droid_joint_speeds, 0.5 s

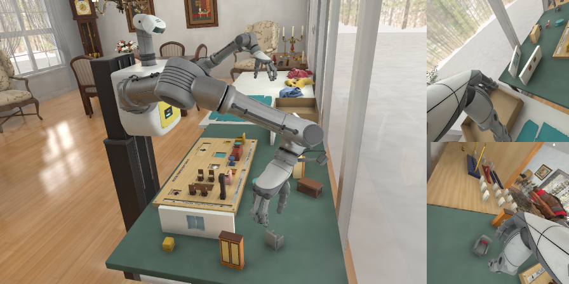R joints 97 64 -121 69 -80 93 -37, 601 -482 82, -1 1 -100, -62 -78 0, 49, tips 13 18 134, 26 83 135, 7 83 135, -11 44 71. L joints -6 81 34 115 99 -83 -8, 473 540 236, 0 0 -100, -87 50 0, 104, tips 9 10 133, 25 -112 135, 7 -113 135, -11 -113 131. Torso joints 638. Base. Camera 645 -1125 596, -26 87 -41, 96 25 -8

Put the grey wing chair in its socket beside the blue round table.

[-0.05, 0.00, 0.00, -0.08, -0.04, -0.06, -0.12, 0.53, 0.000, 0.000, 0.000, 0.000, 0.000, 0.000, 0.000, 0.000, 0.000, 0.000, 0.000, 0.000, 0.00, 0.00, 0.00, 0.00, 0.00, 0.00, 0.00, 0.00, 0.000, 0.000, 0.000, 0.000, 0.000, 0.000, 0.000, 0.000, 0.000, 0.000, 0.000, 0.000, 0.000, 0.000, 0.000, 0.000]
